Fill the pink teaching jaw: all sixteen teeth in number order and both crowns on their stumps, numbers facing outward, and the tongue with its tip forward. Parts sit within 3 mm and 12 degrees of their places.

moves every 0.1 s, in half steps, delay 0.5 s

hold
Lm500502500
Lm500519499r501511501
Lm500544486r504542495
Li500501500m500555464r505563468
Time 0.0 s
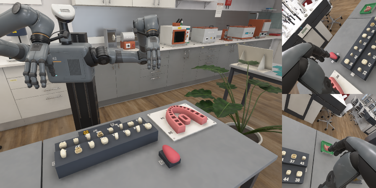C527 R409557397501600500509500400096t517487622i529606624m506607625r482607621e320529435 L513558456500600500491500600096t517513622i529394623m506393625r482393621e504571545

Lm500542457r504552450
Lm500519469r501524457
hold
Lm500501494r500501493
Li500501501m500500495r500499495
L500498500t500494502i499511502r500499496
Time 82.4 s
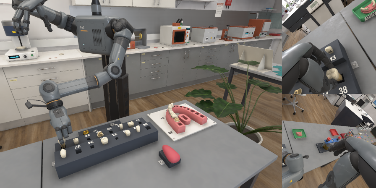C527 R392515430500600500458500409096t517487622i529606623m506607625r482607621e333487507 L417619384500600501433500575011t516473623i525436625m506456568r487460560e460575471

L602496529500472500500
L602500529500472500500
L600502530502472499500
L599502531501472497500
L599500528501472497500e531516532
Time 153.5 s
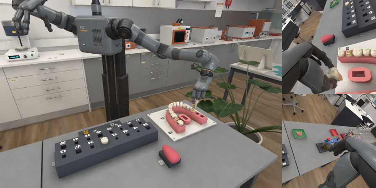C527 R392515430501600500458500409096t517487622i529606623m506607625r482607621e333487507 L583605446501600499557501582012t517473624i525434625m506455563r486458556e540556530

hold
hold
hold
L502512499500502500500
L502524499
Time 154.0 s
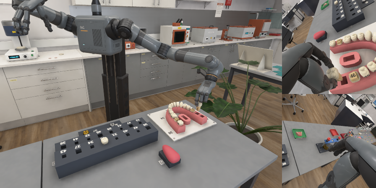C527 R392515430500600500458500409096t517487622i529606623m506607625r482607621e333487507 L587614450501600499562500579012t517473624i525434625m506455563r486458556e540556526

L501530497
L499534498
L498534501
L499530503
L500524500502500499500t501488497i499512496
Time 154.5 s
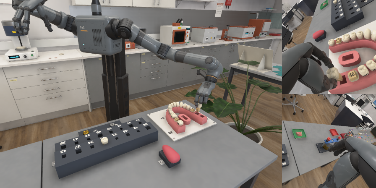C527 R392515430500600500458500409096t517487622i529606623m506607625r482607621e333487507 L587617450501600499562500578012t517473624i525434625m506455563r486458556e539557525

L500518500t501491498i499509497
L500510500t501497499i500503499
L500504500t501501500i500499500
Lt501501500i500499500
Lt500502500i500498500
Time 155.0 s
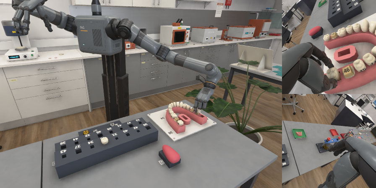C527 R392515430500600500458500409096t517487622i529606623m506607625r482607621e333487507 L587626450501600500562500578012t516473624i525434625m506455563r486458556e538559521

Lt500502500i500498500
Lt500506500i500494500m500500502r500501502
L500498500i501494500m500501506r500501505
L500484500m500500506r500500506
L498464501i500499500m500500506r500501506
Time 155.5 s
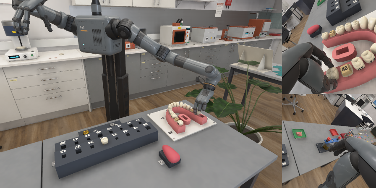C527 R392515430501600500458500409096t517487622i529606623m506607625r482607621e333487507 L587627450501600500562499578015t516475624i525432625m506455563r486458556e538560520

L492444495m500500506r500501505
L483432487498496501500r500501504
L457442468498488501500
L429466449501482502500m500500501
L415486437501478502500m500500501e487518522
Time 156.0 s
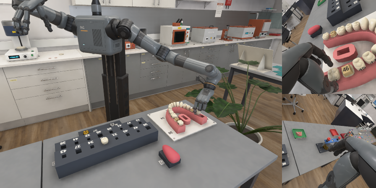C527 R392515430500600500458500409096t517487622i529606623m506607625r482607621e333487507 L587623450501600500562499578024t516481624i526426625m506455570r487459562e538559522

L413496434500476500500
L410500437500476500500
L410498440498474501500
L409498443498472501500
L407500444498472501500
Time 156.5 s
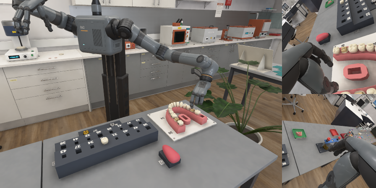C527 R392515431500600500458500409096t517487622i529606623m506607625r482607621e333487507 L573611440501600500552499585023t516481624i526426625m506456574r487459566e537560530

L408500446500472500500
L407498447500472500500
L405498448498470501500
L404500451498468501500
L405500452500468500500
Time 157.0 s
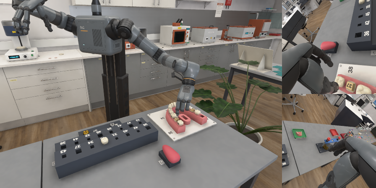C527 R392515431500600500458500409096t517487622i529606623m506607625r482607621e333487507 L549611423501600500529499596023t516481624i526426625m506456575r487459566e532567530

L404498453499468498500
L403498456499468498500
L401498457500466500500
L402498459500466500500
L401500460500466500500
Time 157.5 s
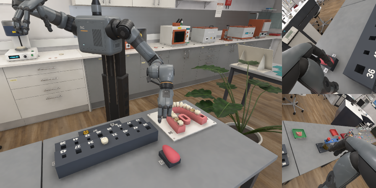C527 R392515430500600500458500409096t517487622i529606623m506607625r482607621e333487507 L523611408500600501500499600023t516481624i526426625m506456575r487459566e524576521

L400500463500464500500
L401498464499462498500
L402500466499464498500
L404504469500466500500
L418510477500470500500
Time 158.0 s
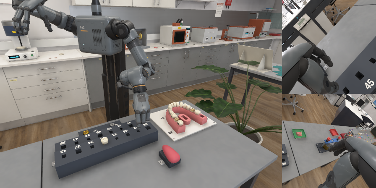C527 R392515430500600500458500409096t517487622i529606623m506607625r482607621e333487507 L495611396500600501469499595023t516481624i526426625m506456575r487459566e508585504

L435518481500476500500
L460524489500486500500
L484526496500494500500
L497518499
hold
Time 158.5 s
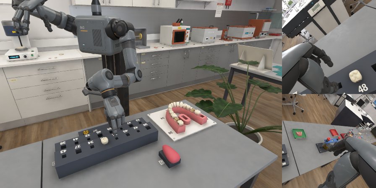C527 R391515430500600500458500409096t517487622i529606623m506607625r482607621e333487507 L469612387501600501439500579023t516481624i526426625m506456575r487459566e486587488

hold
hold
L501510502
L501520502
L501526502
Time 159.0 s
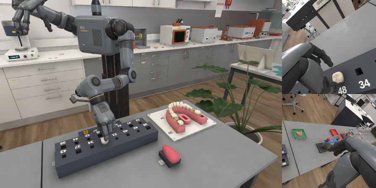C527 R392515430500600500458500409096t517487622i529606623m506607625r482607621e333487507 L464617386501600501434500575023t516481624i526426625m506456575r487459566e481586486

L500526500t501497500i500504500
L498520501t500494500i499506500
L498514501i499506500
L500508500t500495500i499506500
Lt500495500i499506500
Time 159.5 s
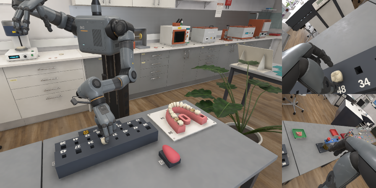C527 R392515430501600500458500409096t517487622i529606623m506607625r482607621e333487507 L464621386501600501434500575023t516481624i526426625m506456575r487459566e481587487

Lt500495500i499506500
Lt501499499i500503499
Lt501495499i499506498m500500499r500500499
Lt501491497i499510496m500500497r500500497
L500498500t501489497
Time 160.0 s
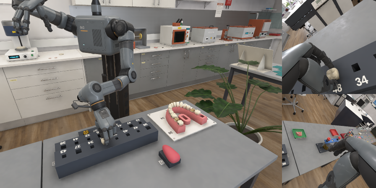C527 R392515430501600500458500409096t517487622i529606623m506607625r482607621e333487507 L464625386501600501434500575013t517474624i525434625m506456575r487459566e481587487

L500482500t502488497i499510497m500500497r500500497
L500462500m500500497r500500497
L501440502m500500497
L509424504500502500500i499511497m500500497r500500497
L537428510500514500500
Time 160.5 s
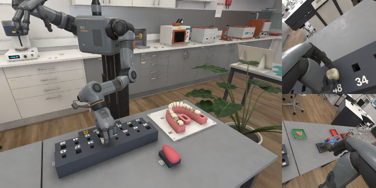C527 R392515430500600500458500409096t517487622i529606623m506607625r482607621e333487507 L464625386501600501434500575011t516474623i525437625m506456572r487459564e481587487

L567444522500526500500m500500497r500499497e561500524
L589468530500532500500
L597488532500536500500
L598498534500536500500m500500497r500499498
L598498534500536500500
